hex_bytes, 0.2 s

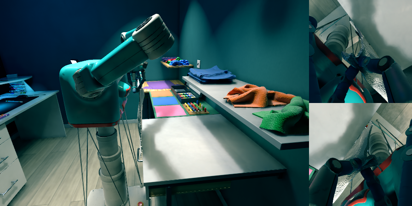R -86 182 765, 10 100 1, -99 9 10, 2, tips 0 -6 122, 82 0 119, 0 9 123, -75 0 122. L -99 183 972, 9 100 1, 96 -9 25, 4, tips 0 5 122, 75 0 122, 0 -12 121, -76 0 122. Base. Camera 1298, -1 33 94, 100 3 0

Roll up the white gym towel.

7DC6C389A87C7E8802FFF8008008008008008008008008008008008007AE93689577F7EB7FCFFF800800800800800800800800800800800800800800800
